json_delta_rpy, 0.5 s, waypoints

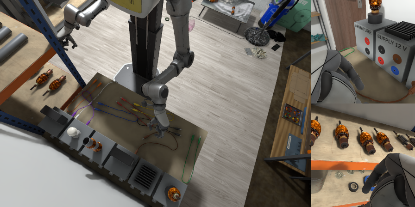R 327 -329 847, 12 17 -98, 82 -57 0, 13, tips 16 30 122, 18 72 124, 7 47 80, -11 44 71. L 551 439 890, 48 -17 -86, -33 -94 0, 13, tips 16 -30 122, 18 -71 123, 7 -47 80, -11 -43 71. Base. Camera 739 484 1720, -38 -13 -92, -49 87 8

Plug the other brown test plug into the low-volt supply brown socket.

{"right": {"position": {"x": -0.2, "y": 0.3, "z": 0.1}, "thumb": {"thumb_x": 0.2, "thumb_y": -0.6, "thumb_z": 0.0}, "index": {"index_x": 0.0, "index_y": -0.2, "index_z": 0.0}, "middle": {"middle_x": 0.2, "middle_y": 0.2, "middle_z": -0.6}, "ring": {"ring_x": 0.0, "ring_y": 0.1, "ring_z": -0.8}}, "left": {"position": {"x": -33.2, "y": 9.4, "z": -39.8}, "rotation": {"roll": -0.5, "pitch": -1.6, "yaw": -10.7}, "grip": 0.12, "thumb": {"thumb_x": -0.3, "thumb_y": 0.7, "thumb_z": 0.0}, "index": {"index_x": -0.2, "index_y": 0.3, "index_z": -0.1}, "middle": {"middle_x": -0.1, "middle_y": -0.1, "middle_z": 0.1}, "ring": {"ring_x": 0.0, "ring_y": -0.4, "ring_z": -0.7}}}
